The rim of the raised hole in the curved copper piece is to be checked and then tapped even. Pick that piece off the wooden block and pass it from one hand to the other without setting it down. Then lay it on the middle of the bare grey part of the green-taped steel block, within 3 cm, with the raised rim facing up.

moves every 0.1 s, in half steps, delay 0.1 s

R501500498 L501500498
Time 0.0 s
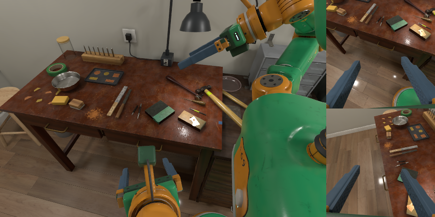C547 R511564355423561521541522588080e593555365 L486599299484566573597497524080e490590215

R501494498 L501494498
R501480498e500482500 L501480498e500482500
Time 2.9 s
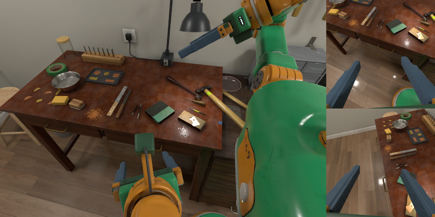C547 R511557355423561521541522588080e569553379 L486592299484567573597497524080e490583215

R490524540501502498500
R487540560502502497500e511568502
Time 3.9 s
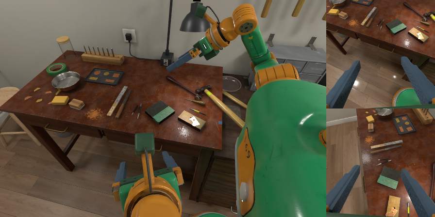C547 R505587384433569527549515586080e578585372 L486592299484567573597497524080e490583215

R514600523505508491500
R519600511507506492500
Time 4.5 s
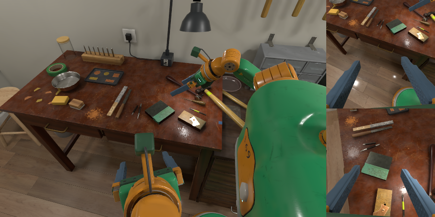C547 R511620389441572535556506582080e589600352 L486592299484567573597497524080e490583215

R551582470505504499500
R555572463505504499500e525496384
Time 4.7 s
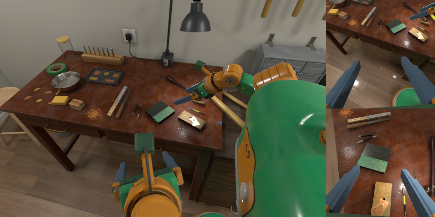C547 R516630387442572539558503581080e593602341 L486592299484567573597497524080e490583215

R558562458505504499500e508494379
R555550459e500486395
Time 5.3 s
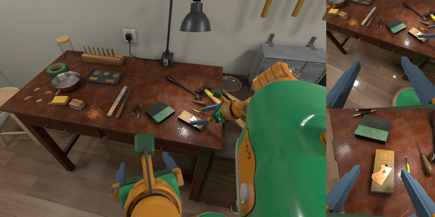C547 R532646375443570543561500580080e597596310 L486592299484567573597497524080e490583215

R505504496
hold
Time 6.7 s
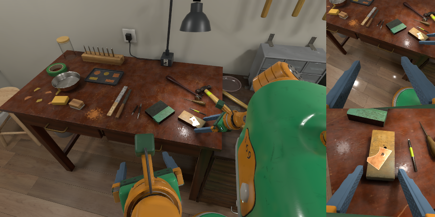C547 R536659375444571543562500579068e597597311 L486592299484566573597497524080e490583215

R501500498500500500460
R501500498500500500460
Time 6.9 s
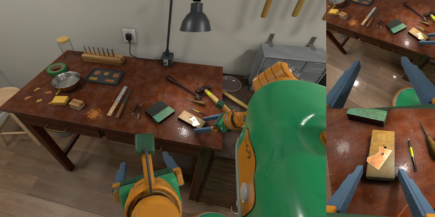C547 R536659375445571543562500579068e597597311 L486592299484567573597497524080e490583215

R501502498500500500460
R500500500500500500490
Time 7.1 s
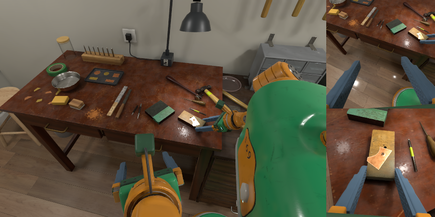C547 R536659375444571543562500579052e597597311 L486592299484566573597497524080e490583215

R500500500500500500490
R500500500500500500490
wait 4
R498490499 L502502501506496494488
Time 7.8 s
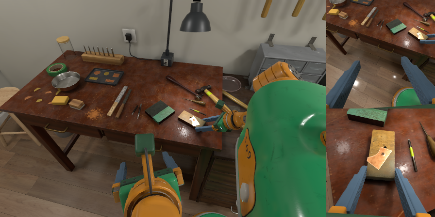C547 R536659375444571543562500579052e597597311 L486592299484566573597497524080e490583215

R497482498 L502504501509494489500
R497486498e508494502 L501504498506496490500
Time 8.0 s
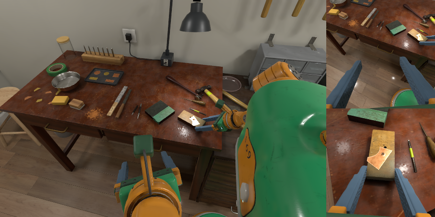C547 R536658375445571543562500579052e597597311 L486592299484565574596494526068e491583215

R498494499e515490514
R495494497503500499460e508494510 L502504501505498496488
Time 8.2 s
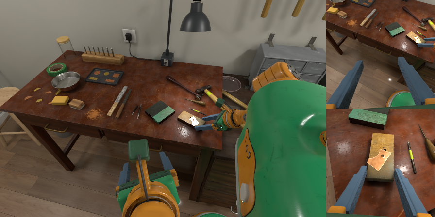C547 R535657375445571543562500579053e597596311 L486592299486564575596490526068e492585214

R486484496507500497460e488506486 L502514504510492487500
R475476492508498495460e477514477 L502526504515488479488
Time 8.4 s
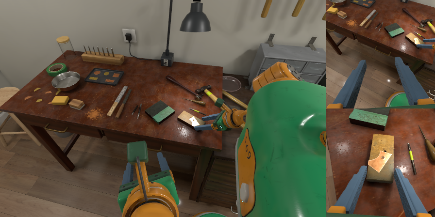C547 R535656374445571544562499579053e598596312 L487593299486563577595487527056e493585213

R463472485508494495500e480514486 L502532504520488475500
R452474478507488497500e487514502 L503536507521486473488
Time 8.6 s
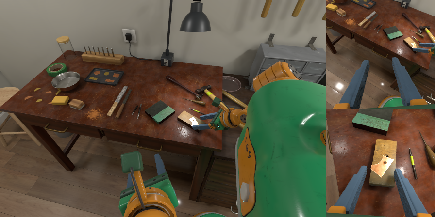C547 R531653373447571546561495579053e596597309 L487596300488559580592477531044e496588211

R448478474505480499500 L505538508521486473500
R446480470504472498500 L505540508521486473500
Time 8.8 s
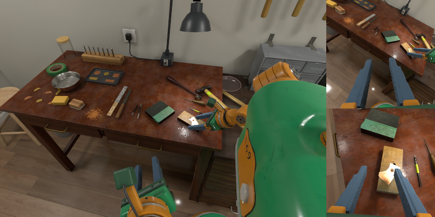C547 R526650371445571545557492582053e594599309 L487600301490553584588465533032e501593208

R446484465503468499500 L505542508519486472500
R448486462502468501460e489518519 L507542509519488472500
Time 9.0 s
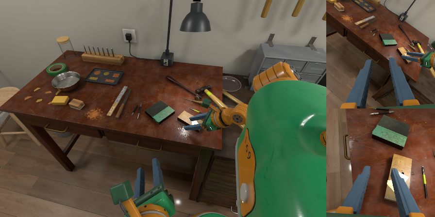C547 R520648368442571540548490587030e593600311 L488604302491547588582453534032e506596206

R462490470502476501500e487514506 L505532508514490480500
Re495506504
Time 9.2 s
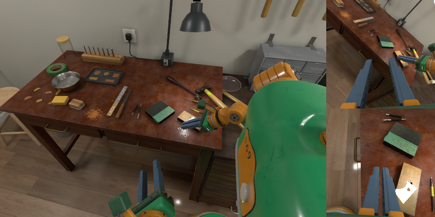C547 R514647364438571534538490592000e592602313 L488608303492542590575443533032e511599205

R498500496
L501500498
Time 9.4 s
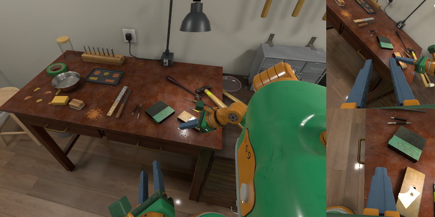C547 R513647363437571532536489593000e591603313 L488609303491541591573441534032e513600205

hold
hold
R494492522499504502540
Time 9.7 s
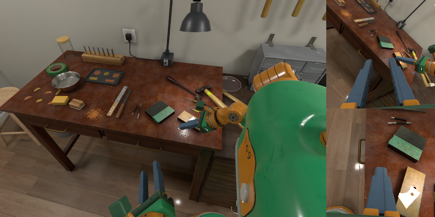C547 R513647363437570532536490593000e592603313 L488609303491541591573441534032e513600205

R488486547497510501540
R489486573496516502540
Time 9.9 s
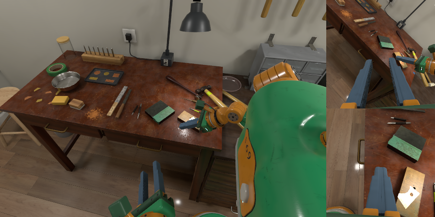C547 R513646365437570533537490593008e591604314 L488609303491541591573441534032e513600205

R496488588496520502540
R522492583493524503532
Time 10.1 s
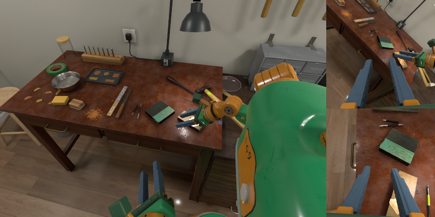C547 R511645372438570535542492591048e588608320 L488609303491541591573441534032e513600205

R552498561492530505500
R575506515494528506500
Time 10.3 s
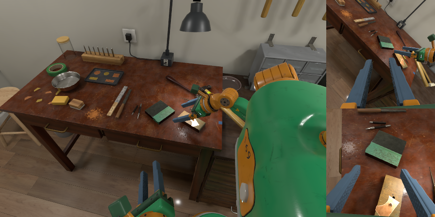C547 R513644381440571538549495587080e586609325 L488609303491542591573441534032e513600205

R583512475496522502500
R577514457499516502500
